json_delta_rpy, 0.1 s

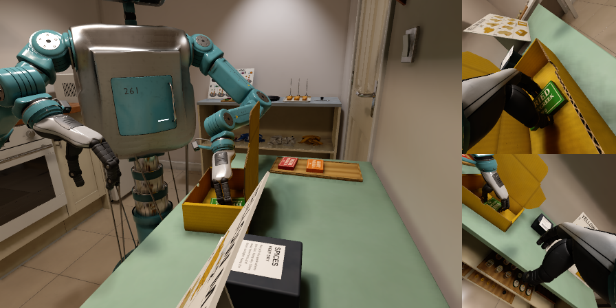R 516 -201 951, 8 7 -99, 74 67 10, 69, tips 15 5 124, 21 89 125, 4 89 125. L 508 96 808, 11 14 -98, -85 52 -2, 50, tips 14 -12 124, 21 -77 125, 4 -78 125. Base. Camera 1070 -207 1162, -82 47 -32, 50 86 -3

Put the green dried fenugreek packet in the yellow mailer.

{"left": {"grip": 0.55, "index": {"index_x": 0.1, "index_y": -2.7, "index_z": 0.0}, "middle": {"middle_x": 0.0, "middle_y": -2.8, "middle_z": 0.3}}}
